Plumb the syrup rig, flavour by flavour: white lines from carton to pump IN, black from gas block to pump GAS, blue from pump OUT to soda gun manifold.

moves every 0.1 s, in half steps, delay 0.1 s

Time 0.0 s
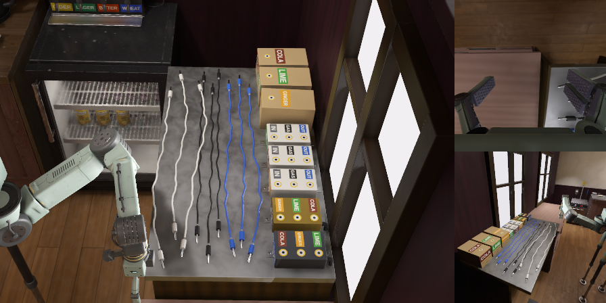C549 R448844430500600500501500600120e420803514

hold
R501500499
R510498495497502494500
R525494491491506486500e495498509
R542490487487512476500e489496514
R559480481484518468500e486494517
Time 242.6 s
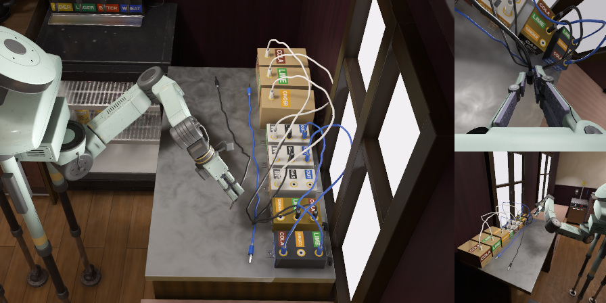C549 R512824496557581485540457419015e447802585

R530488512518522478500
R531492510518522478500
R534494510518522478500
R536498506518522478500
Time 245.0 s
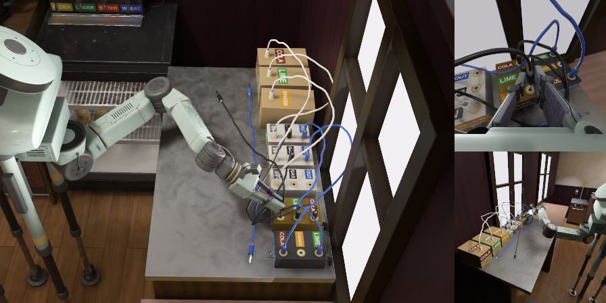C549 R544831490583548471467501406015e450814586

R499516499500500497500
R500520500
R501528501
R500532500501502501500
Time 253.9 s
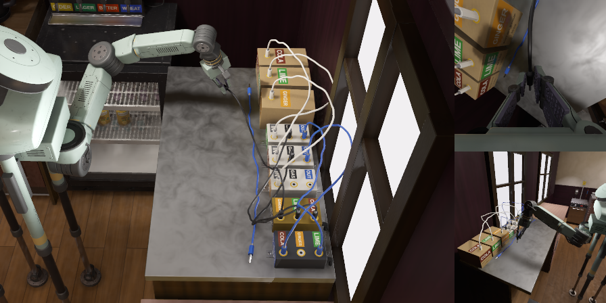C549 R503823612530593519422536449015e401798613

R504436443484490468500
R504434443484490468500
R503434442482492469500
R501432441482492469500
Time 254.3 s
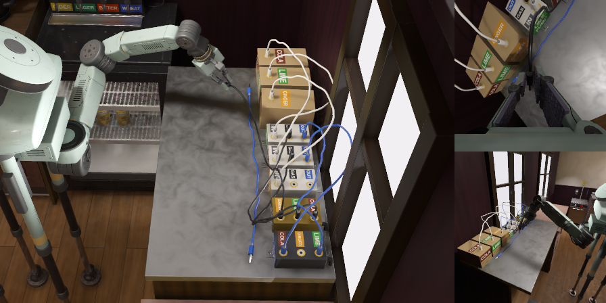C549 R504808600551585512437547438015e395798614

R501428438481490471500e499510504
R500426436481488471500e513518507
R500426436481488471500e510504501
R498422435479488472500
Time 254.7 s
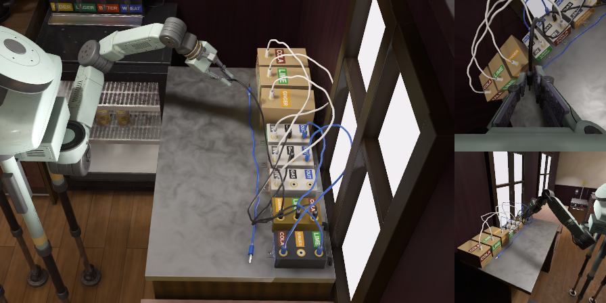C549 R504793587569573506453550427015e394799615

R498418432479488472500
R501422432481488474500e519486488
R502424431481488477500e536490488
R504426429480488478500e549488483
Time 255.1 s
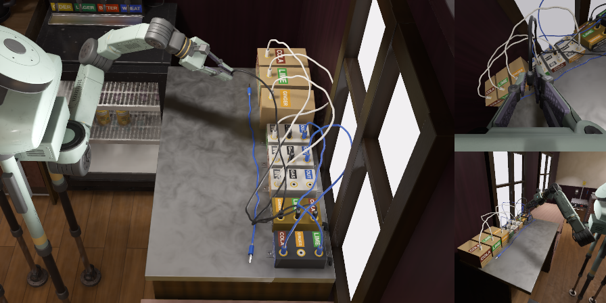C549 R504775572582558503471546416015e396795612

R508426425480488478500e571494477
R513432422481486479500e580490468
R523440417481486482500e588486456
R529446411481486482500e595486443
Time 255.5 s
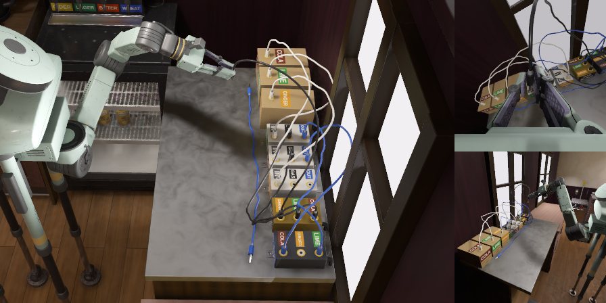C549 R505760556589545504486536408015e410793607

R537462417481484485500e592492438
R546478417483484486500e582490434
R554492416483484486500e580496433
R560506419484484488500e576502431
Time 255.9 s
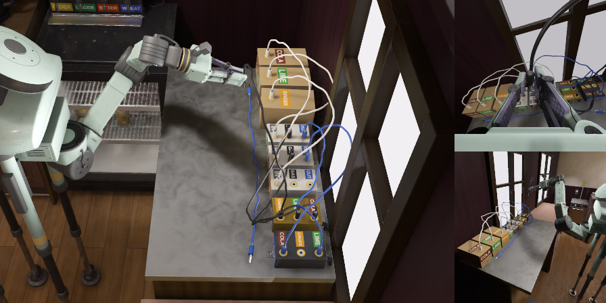C549 R513751537593536508500523403015e430790594

R566522425484484491500e562502435
R567534429484482491500e562512432
R566542436486482492500e565524432
R566552439486482495500e557524433
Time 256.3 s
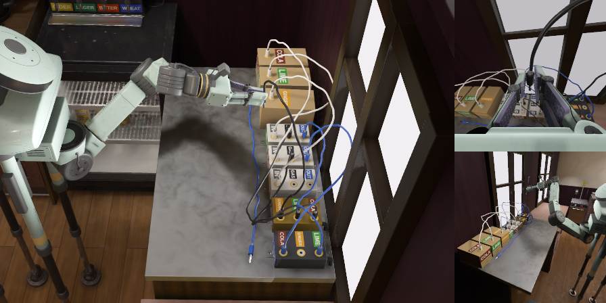C549 R527754520594530517514511402015e445790578

R561560444487482496500
R555566450489482498500
R550574456490482499500
R544580462492480500500e525516450
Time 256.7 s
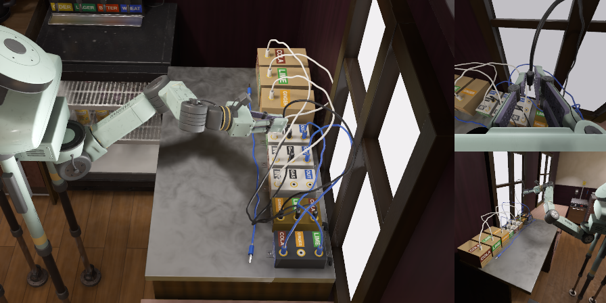C549 R541767508592529527529500404015e456795564

R534588469493478502500
R523594475492478503500
R512600484493478504500
R504604493495476506500e518526470
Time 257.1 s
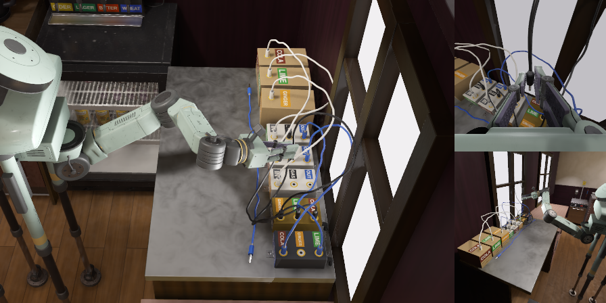C549 R549786501586532540544495410015e462800553

R497602503497474506500e509512479
R496602513499474507500e505504483
R498598523499476510500e507510487
R504590534500478511500e504510493
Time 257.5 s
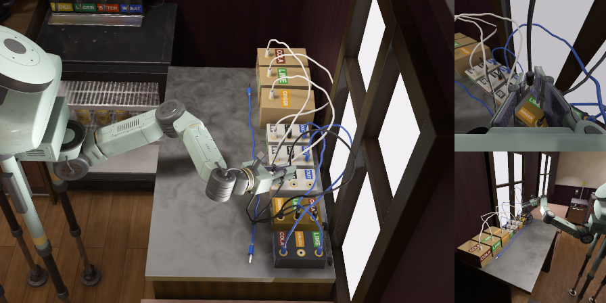C549 R549809501576536555560495420015e464803548

R515576542500482508500e503512500
R527562550500488506500
R534546551500494503500
R535530550
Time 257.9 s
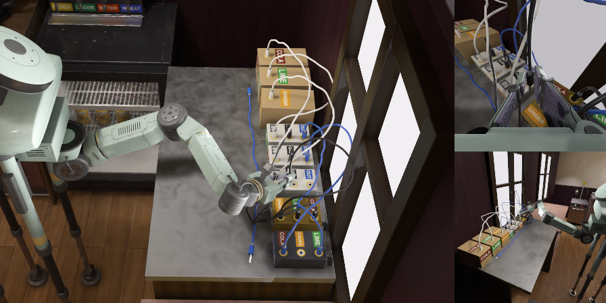C549 R553827511565540565571499430015e466808549

R528518537
R516510524
R507504510
hold
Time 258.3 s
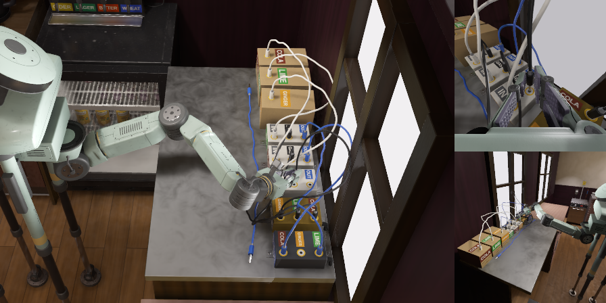C549 R558831518564540565571499430015e466810552

hold
R499504499501500499500
R499510499503500497500
R499518499
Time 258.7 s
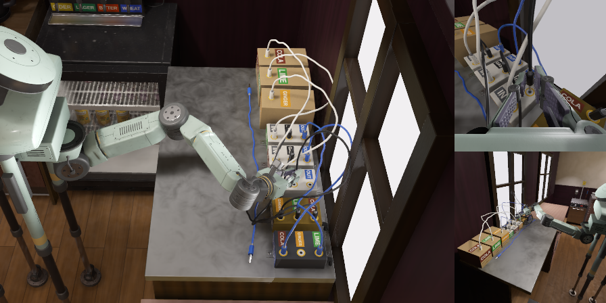C549 R558832518565539565571499430015e466810552

R500522500e500498500
R500528500e499492499
R500530500e500498500
R500536500497500503500e501508501
